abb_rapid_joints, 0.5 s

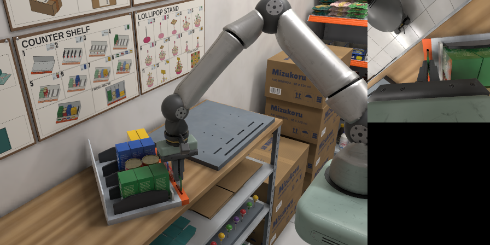R joints 9 46 49 108 -46 48 -84, 480 227 70, 0 1 -100, 52 85 0, 4. Torso joints 578. Base. Camera -77 885 688, 56 -69 -45, -79 -61 -3
MoveAbsJ [9.4,46.1,48.8,108.1,-46.3,47.9,-84.5], vmax, fine, tool0;
g_MoveTo 4.0;
Set_torso [578.3];
Set_base [0.0,0.0,0.0];

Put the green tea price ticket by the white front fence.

MoveAbsJ [8.7,46.9,47.8,108.4,-47.2,46.8,-83.7], vmax, fine, tool0;
g_MoveTo 0.0;
